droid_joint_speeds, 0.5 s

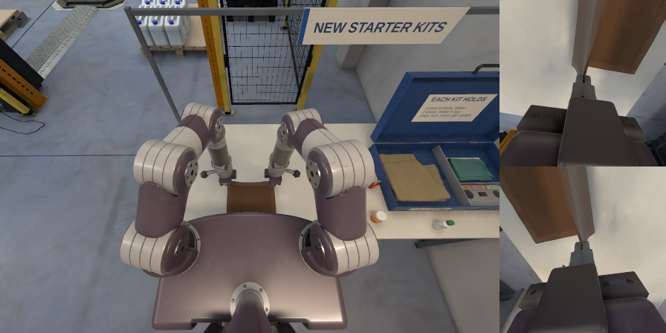R joints -13 47 55 72 3 4 -80, 391 -110 946, 4 1 -100, 100 0 4, 3. L joints -15 53 43 82 -6 -2 -70, 390 102 945, 6 -2 -100, -100 1 -6, 3. Torso joints 971. Base. Head 0 62. Camera 6 0 1827, 47 0 -88, 0 -100 0

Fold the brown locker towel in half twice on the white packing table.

[0.00, 0.00, 0.00, 0.00, 0.00, 0.00, 0.00, 1.00, 0.00, 0.02, -0.05, 0.03, -0.03, 0.00, 0.03, 1.00, 0.000, -0.006, 0.000, 0.000, 0.00, 0.00]
